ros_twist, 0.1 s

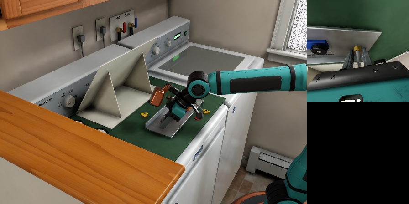R 562 227 36, 49 23 -84, -42 91 0, 25. Camera 56 1133 743, 45 -73 -51, -84 -54 3

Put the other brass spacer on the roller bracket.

twist: {linear: {x: 0.000, y: 0.000, z: 0.000}, angular: {x: 0.00, y: 0.00, z: 0.00}}
gripper: {position: 0.034}
